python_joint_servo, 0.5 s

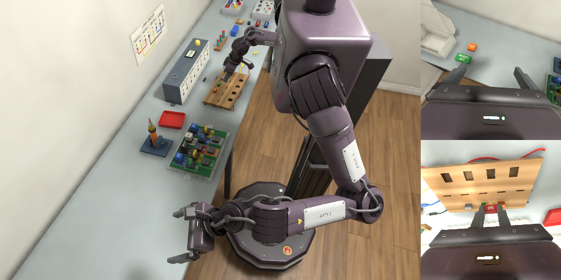R joints -36 22 38 104 -56 -46 56, 283 -482 106, 28 -11 -95, 33 94 -1, 28. L joints -34 25 53 126 -65 -26 -121, 397 455 322, 75 2 -66, 4 -100 1, 110. Torso joints 919. Base. Camera 269 721 1051, 6 -63 -77, -100 -6 -3
right.servo_j([-0.632, 0.379, 0.655, 1.820, -0.982, -0.797, 0.970])
right.gripper.move(0.028)
left.servo_j([-0.589, 0.441, 0.917, 2.201, -1.126, -0.461, -2.105])
left.gripper.move(0.110)
torso.move(0.919)
base.move(0.000, 0.000, 0.000)

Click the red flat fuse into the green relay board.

right.servo_j([-0.616, 0.290, 0.352, 2.002, -0.736, -1.019, 0.954])
right.gripper.move(0.017)
